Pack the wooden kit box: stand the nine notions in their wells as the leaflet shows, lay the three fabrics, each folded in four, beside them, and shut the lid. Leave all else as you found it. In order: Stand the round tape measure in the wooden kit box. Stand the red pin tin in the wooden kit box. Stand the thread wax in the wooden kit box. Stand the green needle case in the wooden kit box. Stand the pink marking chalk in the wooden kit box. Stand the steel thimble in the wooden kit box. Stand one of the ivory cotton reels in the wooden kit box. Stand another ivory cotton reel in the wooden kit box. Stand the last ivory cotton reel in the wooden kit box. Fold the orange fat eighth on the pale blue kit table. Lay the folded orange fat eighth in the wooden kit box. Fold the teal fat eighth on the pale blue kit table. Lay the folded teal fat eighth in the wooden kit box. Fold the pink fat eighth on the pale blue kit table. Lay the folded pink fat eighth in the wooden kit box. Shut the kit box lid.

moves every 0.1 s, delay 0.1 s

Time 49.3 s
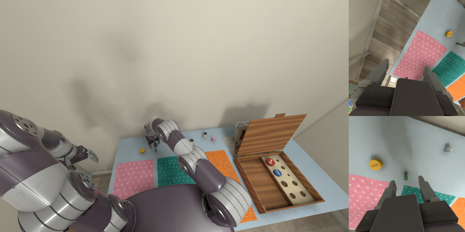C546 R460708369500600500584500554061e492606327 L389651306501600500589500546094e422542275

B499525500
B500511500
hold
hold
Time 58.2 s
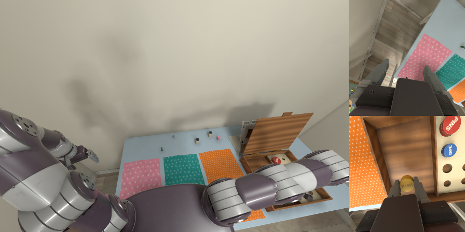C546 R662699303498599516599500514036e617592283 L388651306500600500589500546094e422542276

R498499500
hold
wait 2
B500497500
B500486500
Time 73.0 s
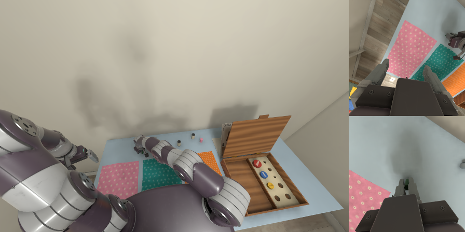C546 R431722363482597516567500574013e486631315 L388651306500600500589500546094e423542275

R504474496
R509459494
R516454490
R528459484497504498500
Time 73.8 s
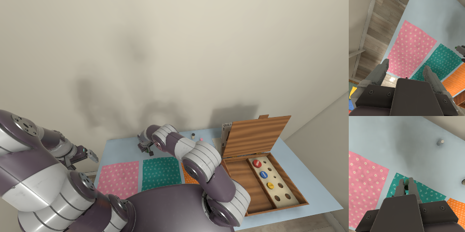C546 R455700351491599509576501564013e494594312 L388651306500600500589500546094e423542275

R554493475493509494500
R555493476493509494500e523479497
R556494477493509494500e524483497
R556496479495508496500
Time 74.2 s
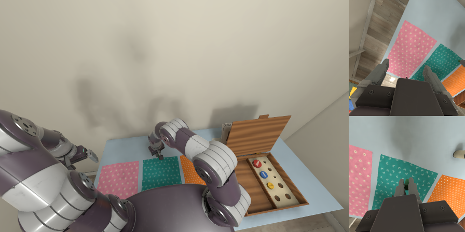C546 R474698343498600502583501556013e503585311 L388651306500600500589500546094e423542275

R556496481498508498500
R555497483499508499500
R555497484500507499500
R556498485500507499500
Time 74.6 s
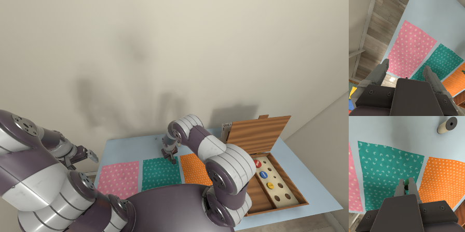C546 R496697336499600500589501546013e514578310 L388651306500600500589500546094e423542275

R556498485500507499500
R556499486499507499500
R556499486499507499500
R556498486500507499500
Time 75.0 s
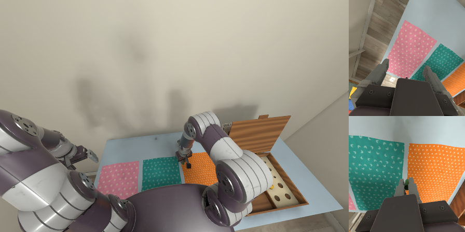C546 R522697330499600500593501536013e527574310 L388651306500600500589500546094e422542275

R556498485500508499500
R555499485500507499500
R556499486500507499500
R556499486500507499500
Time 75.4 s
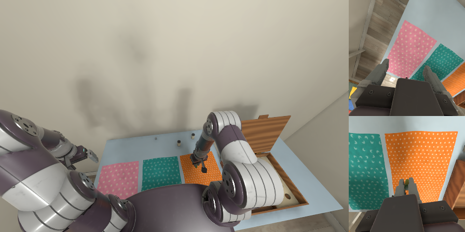C546 R542697326498600500596501528013e543572308 L388651306500600500589500546094e422542276

R555499487500507499500
R555500487500507499500
R556500488500507499500
R557500489500506499500
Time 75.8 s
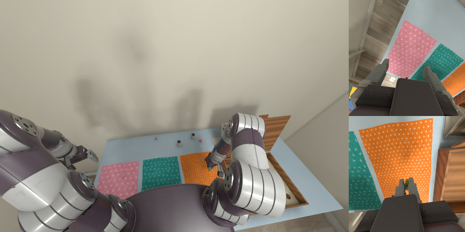C546 R567696321498600501599502517013e559572304 L388651306500600500589500546094e422542276

R557500489500505498500
R556500491
R556500492500501499500
R557500493
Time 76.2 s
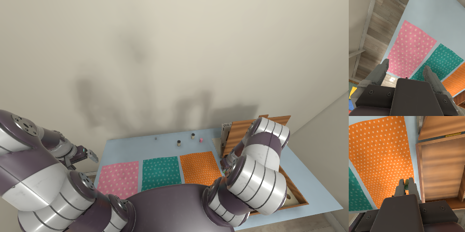C546 R587696318498600502599502514013e573574299 L388651306500600500589500546094e422542276

R557500494500500499500
R557500495501500499500
R557500496
R558500495501500499500
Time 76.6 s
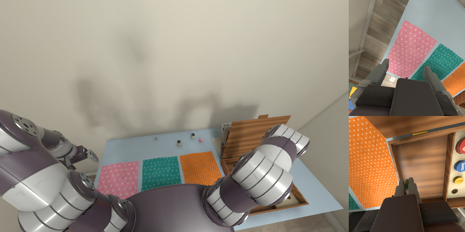C546 R610697316498600503599502514013e585578295 L388651306500600500589500546094e422542276

R557501495501500499500
R557502496504500499500
R556503496506501499500
R556503496508501500500
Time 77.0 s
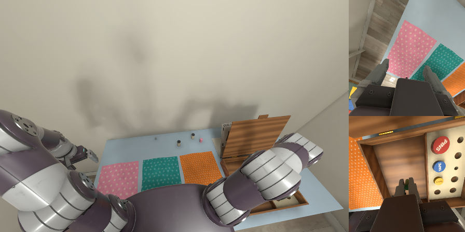C546 R636698314497600509599501514013e597586291 L387651306500600500589500546094e422542275

R555503496509500500500
R552504496509500500500
R546504496508500500500
R537502497507501499500
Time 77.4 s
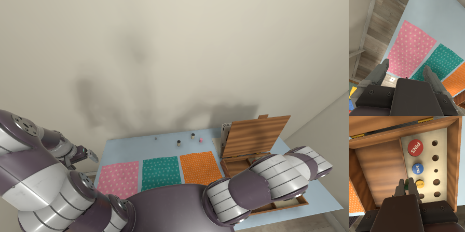C546 R656699313496598520599502514013e607597286 L387651306500600500589500546094e422542276

R528501498505501499500
R516500498503500499500
hold
hold
